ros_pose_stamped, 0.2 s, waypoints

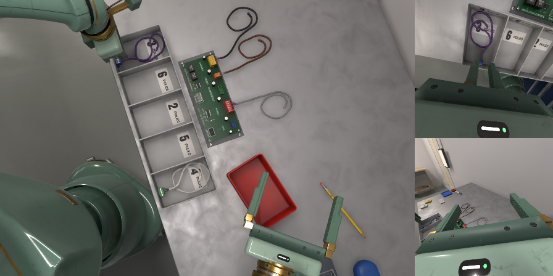R 466 -379 321, 95 28 -14, 29 -95 13, 110. L 520 99 99, 6 -6 -100, -57 -82 2, 22. Camera 397 -238 870, 9 6 -99, 59 -81 1
right_pose: {position: {x: 0.4663, y: -0.3793, z: 0.3214}, orientation: {x: -0.740, y: -0.157, z: -0.653, w: 0.047}}
right_gripper: {position: 0.1100}
left_pose: {position: {x: 0.5199, y: 0.0995, z: 0.0994}, orientation: {x: 0.954, y: -0.295, z: 0.037, w: 0.020}}
left_gripper: {position: 0.0222}

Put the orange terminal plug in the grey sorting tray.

right_pose: {position: {x: 0.4659, y: -0.3794, z: 0.3210}, orientation: {x: -0.740, y: -0.158, z: -0.653, w: 0.048}}
left_pose: {position: {x: 0.5579, y: 0.0171, z: 0.1056}, orientation: {x: 0.950, y: -0.294, z: 0.097, w: 0.037}}
